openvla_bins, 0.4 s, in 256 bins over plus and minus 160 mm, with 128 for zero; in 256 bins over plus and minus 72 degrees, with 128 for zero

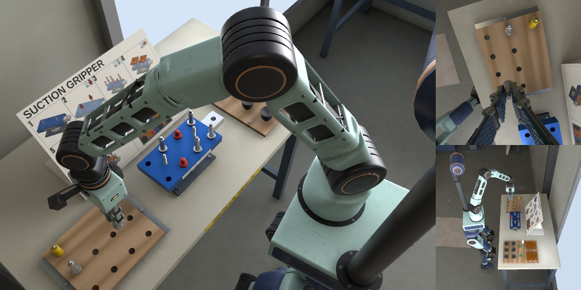R -237 165 895, -1 58 81, -78 -52 36, 12. Base. Camera 1794, 0 -57 -82

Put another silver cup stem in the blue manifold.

146 60 156 128 128 128 0 128 128 128
